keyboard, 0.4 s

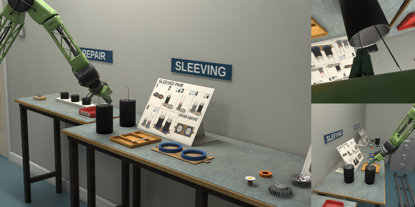R -230 469 2237, 38 68 62, -80 -10 60, 4. Base. Camera 627, 0 21 98, 100 -1 0

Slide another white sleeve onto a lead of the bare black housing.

> a1 f5 z15
